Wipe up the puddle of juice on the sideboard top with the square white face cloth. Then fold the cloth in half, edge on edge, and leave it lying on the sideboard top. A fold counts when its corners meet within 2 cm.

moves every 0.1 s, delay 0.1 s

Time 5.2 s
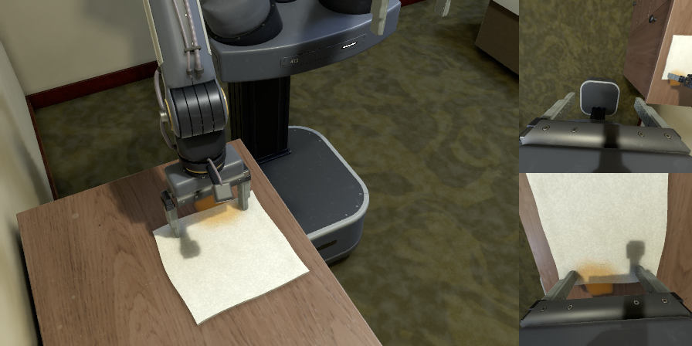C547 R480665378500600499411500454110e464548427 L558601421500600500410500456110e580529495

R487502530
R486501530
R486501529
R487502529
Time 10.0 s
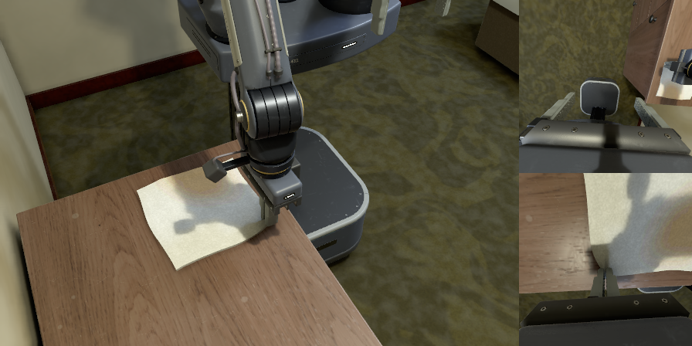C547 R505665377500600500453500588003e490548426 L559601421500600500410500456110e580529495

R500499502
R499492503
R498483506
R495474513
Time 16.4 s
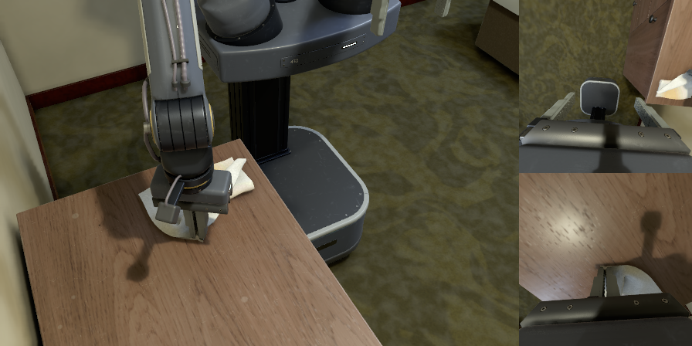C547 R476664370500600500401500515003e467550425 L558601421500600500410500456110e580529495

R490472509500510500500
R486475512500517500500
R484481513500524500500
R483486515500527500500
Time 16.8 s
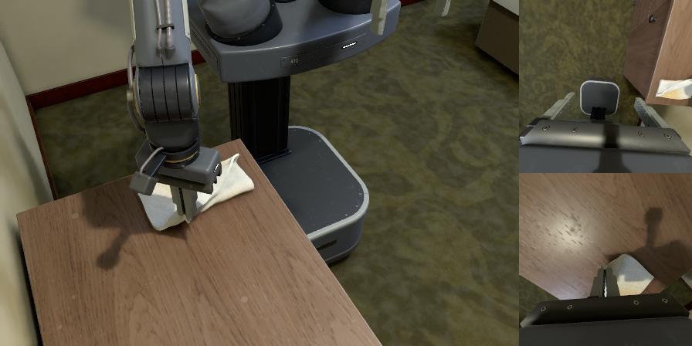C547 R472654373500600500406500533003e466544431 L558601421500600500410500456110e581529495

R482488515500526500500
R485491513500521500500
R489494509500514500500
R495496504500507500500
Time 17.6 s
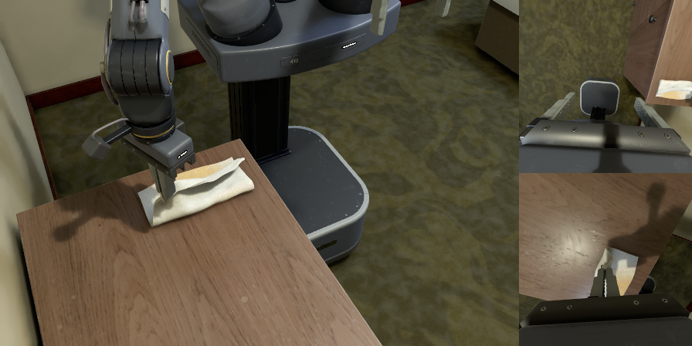C547 R464650379500600500424500565003e464538437 L558601421500600500410500456110e581529495

hold
hold
hold
hold
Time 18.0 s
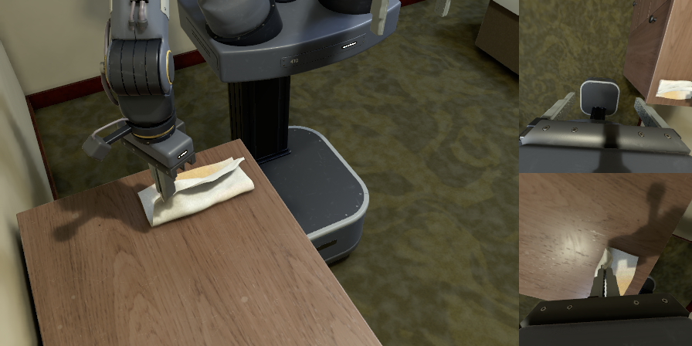C547 R464650379500600500424500565003e464538437 L558601421500600500410500456110e581529495

hold
hold
R497501504500506500500
R492503507500512500500
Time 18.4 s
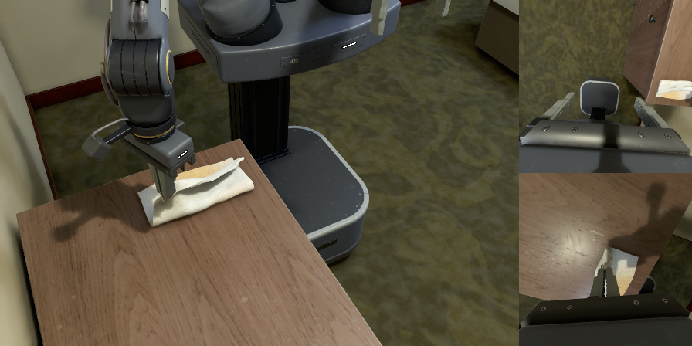C547 R464650379500600500425500566003e464538437 L558601421500600500410500456110e581529495

R488506510500519500500
R485509512500523500500
R486510512500521500500
R488511510500516501500
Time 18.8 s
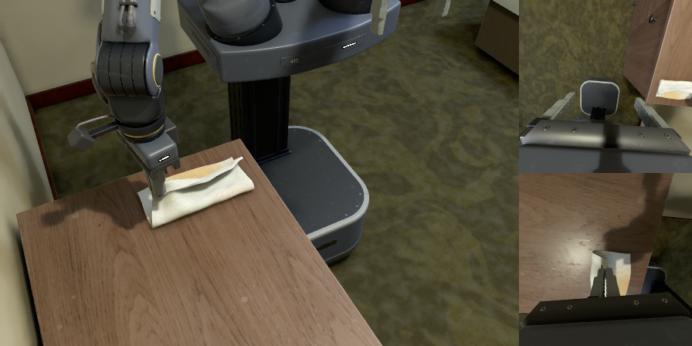C547 R458654384500600500447500585003e464538438 L558601421500600500410500456110e581529495

R491513508499509501500
R492516507
R494515505
R496512504500500500523
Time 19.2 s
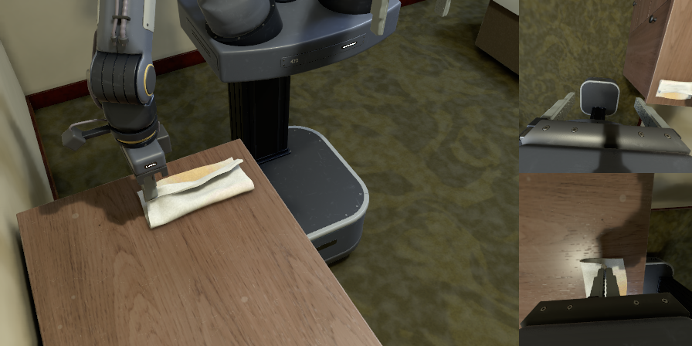C547 R455659386500600500453500588003e463540436 L558601421500600500410500456110e581529495

R498507504
R500502502
hold
hold
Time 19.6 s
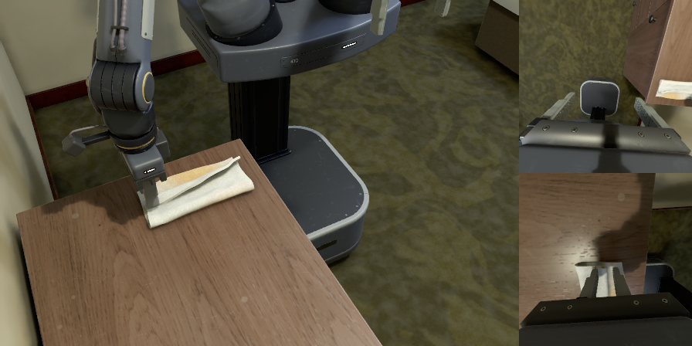C547 R454662386500600500454500589026e463541434 L558601421500600500410500456110e581529495

hold
hold
hold
hold
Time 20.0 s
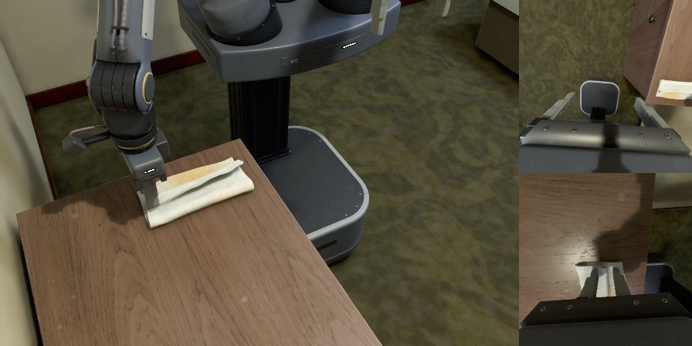C547 R454662386500600500454500589026e463542434 L558601421500600500410500456110e581529495

hold
R500491501
R501481502500500500505
R505469505
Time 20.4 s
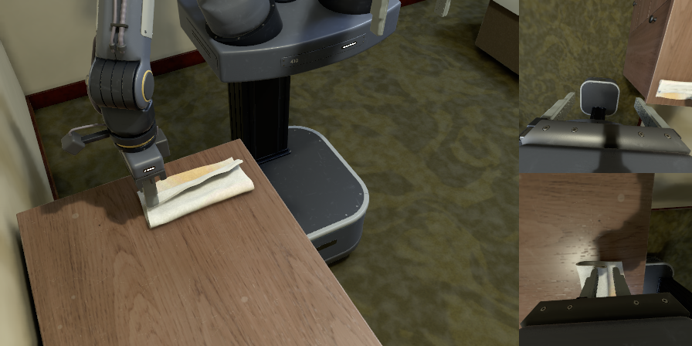C547 R454659386500600500454500589026e463540436 L558601421500600500410500456110e581529495

R511464510500500500530
R522463519
R532465529500500500539
R539468535
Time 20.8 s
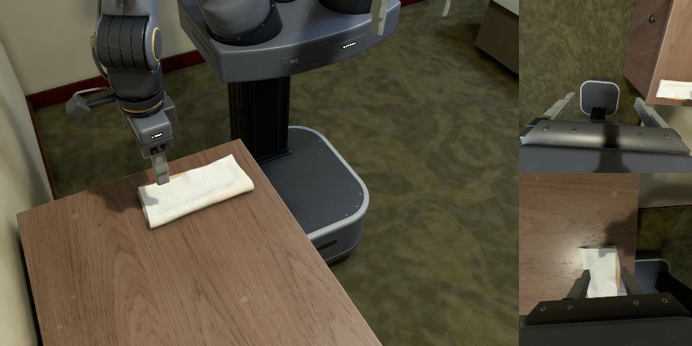C547 R461646392500600500454500589063e464533445 L558601421500600500410500456110e581529495

R539471535500500500532
R538472533
R533476529501500500513
R525482522
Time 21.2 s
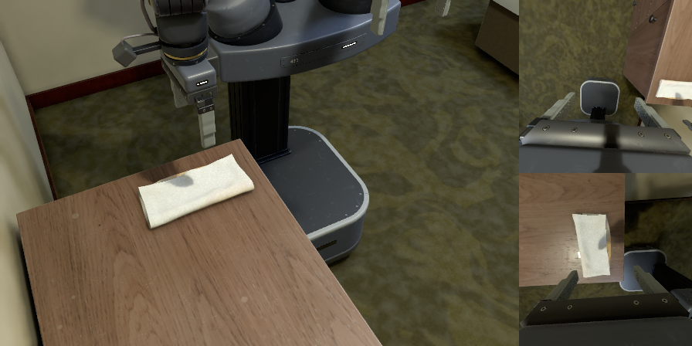C547 R476634405500600499453501588109e462526462 L558601421500600500410500456110e580529495

R517488515
R509493508
R503497504
hold
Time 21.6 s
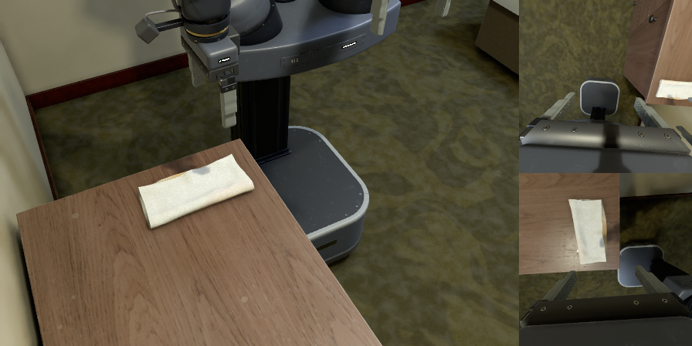C547 R482630410499600500453500588109e460524468 L558601421500600500410500456110e580529495

hold
hold
hold
hold
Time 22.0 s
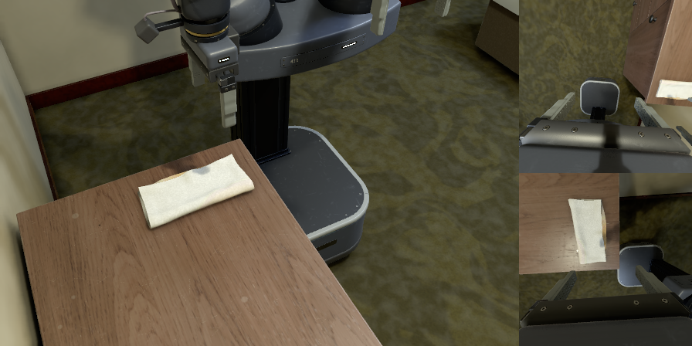C547 R482630410500600500453500588109e459524468 L558601421500600500410500456110e581529495

hold
hold
hold
hold
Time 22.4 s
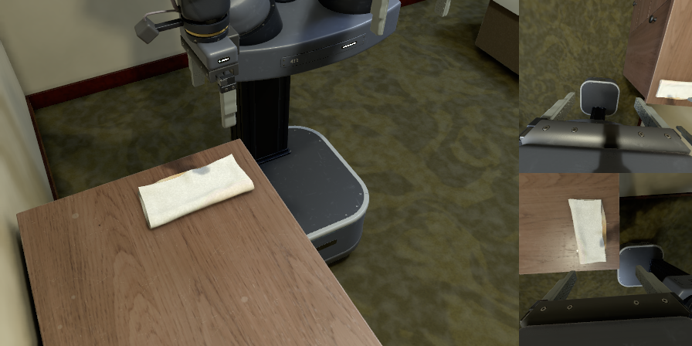C547 R482630410500600500453500589109e460524468 L558601421500600500410500456110e580529495

hold
hold
hold
hold
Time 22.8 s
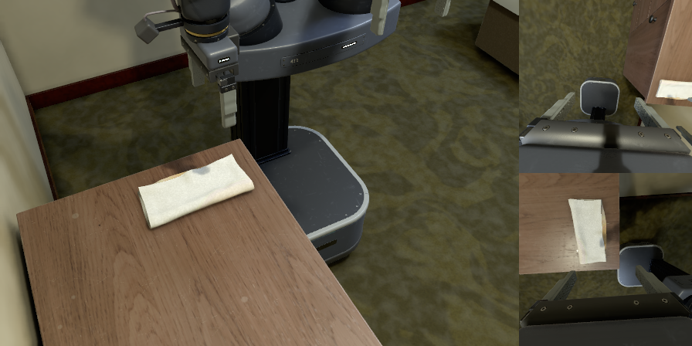C547 R482630410500600500453500588109e460524468 L558601421500600500410500456110e580529495

hold
hold
hold
hold
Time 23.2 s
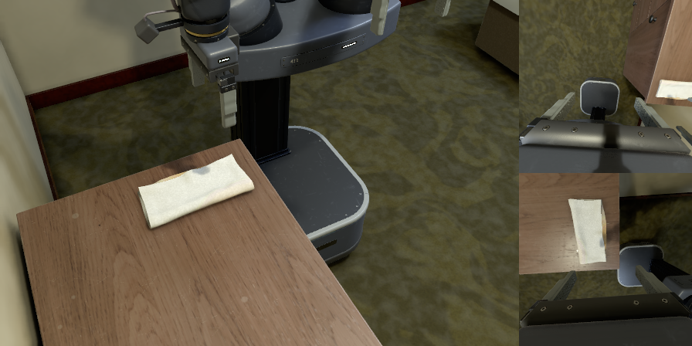C547 R482630410500600500453500588109e460524468 L558601421500600500410500456110e580529495

done
